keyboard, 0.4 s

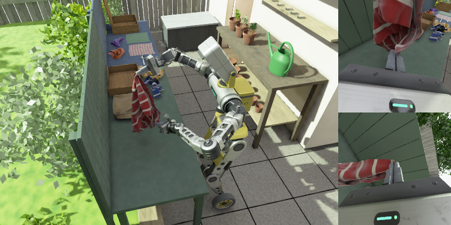R -205 775 1232, -86 29 -41, -35 -93 8, 2. L -107 1102 1134, -69 35 63, 70 12 70, 2. Base. Camera 2112, -2 66 75, 100 3 0

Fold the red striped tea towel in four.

R> a5 f7 w4 k15 q6 l1 x2 L> d7 r13 s12 k2 q1 l3 x2
